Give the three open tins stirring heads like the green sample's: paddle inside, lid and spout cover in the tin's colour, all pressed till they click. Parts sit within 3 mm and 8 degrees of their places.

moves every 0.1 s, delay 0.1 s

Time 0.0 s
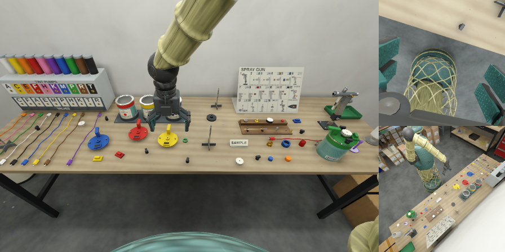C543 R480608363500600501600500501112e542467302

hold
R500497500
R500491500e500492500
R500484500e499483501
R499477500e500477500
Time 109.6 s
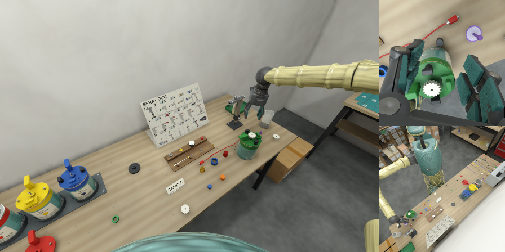C543 R593649432500600500599500483060e639548329

R558505508500505500500e515511489
R557510508500505499500e512513492
R556516508501506499500e510516495
R553524507501505499500e507518498
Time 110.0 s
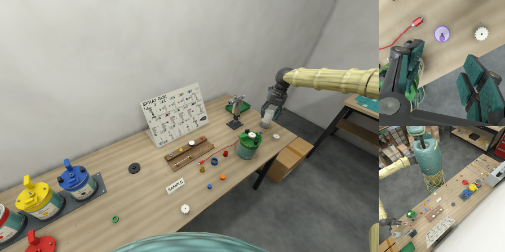C543 R616652435500600500597500476060e643552326

R549531506500505499500e504523501
R541541505500505499500
R532548505501504499500
R522551503501503499500
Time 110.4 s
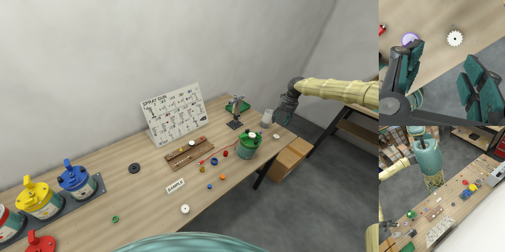C543 R636667438500600500595500469060e645562326

R512548502500503500500e493530510
R504538501500503500500
R500527500
R498512500
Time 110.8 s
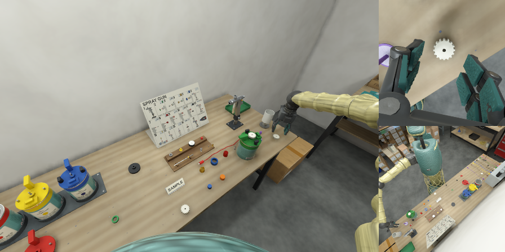C543 R641686438499600499594500465060e642574330

R499503499501500499500
hold
hold
R501509502500500500496
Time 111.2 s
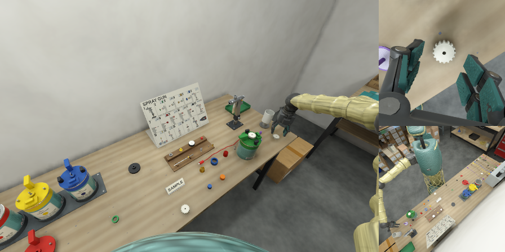C543 R641688439500600500594500465060e642576331

R503517503
R502521502
R501519501
R499515500
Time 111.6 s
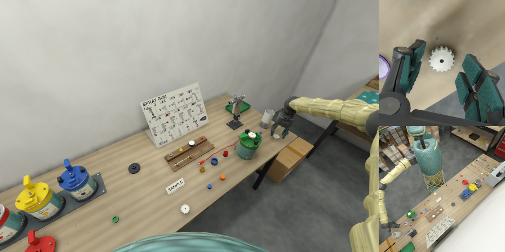C543 R642695439500600500594500465056e639580333

R500510500
R500505500
hold
R499499499
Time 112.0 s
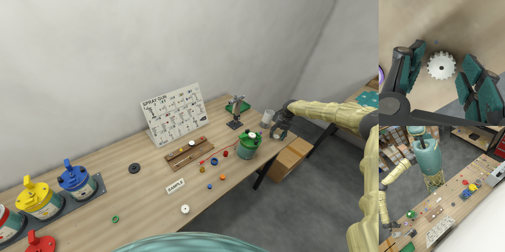C543 R643699440500600500594500465056e638583334

R499499499500500500460
R499499500500500500460
R499499500500500500460
R500499500500500500462
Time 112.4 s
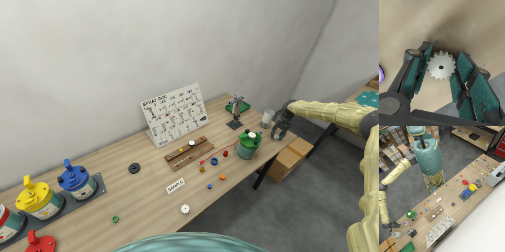C543 R642699440500600500594500465038e638583334

hold
hold
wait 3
R499498500e502501497
hold
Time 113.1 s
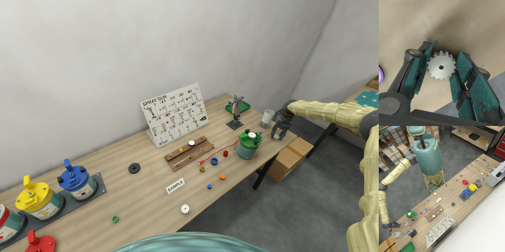C543 R643699440500600500594500465038e638583334

hold
hold
hold
R498487500
R499472500500499500500
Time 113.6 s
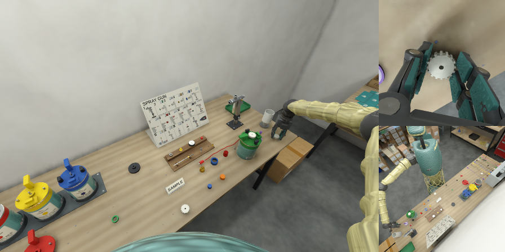C543 R643698440500600500594500465038e638583334

R499456499500497500500
R498447498500495500500e513472487
R495441499500494500500e512470487
R491439499499494500500e509469487
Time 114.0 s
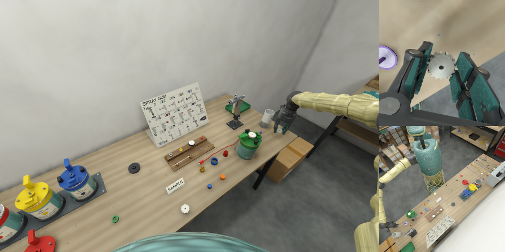C543 R642682439500600501595500469038e643573330

R484440498499493500500
R478442496499493500500
R469447494499493500500
R462452493499492500500e500474493
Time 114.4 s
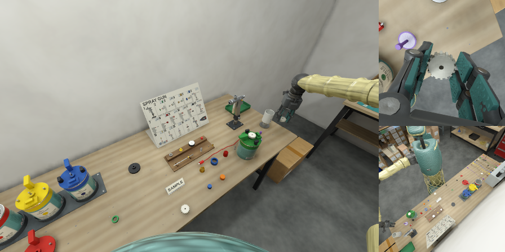C543 R635654438500600501598500479038e646555324

R454461492500492500500e499479495
R447470491500492500500e496481498
R444480490499492500500e492484503
R444488490499492501500e490487506
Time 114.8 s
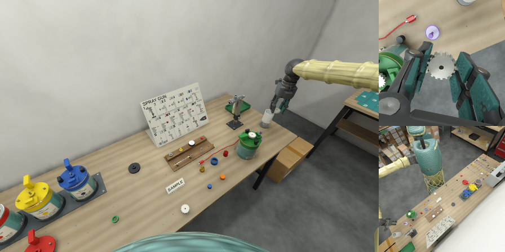C543 R615639434501600501600499491038e645547323

R448494491499493501500e490491507
R453498492500494500500e490495508
R450499494500493500500e486495511
R443500494500492501500e481493515
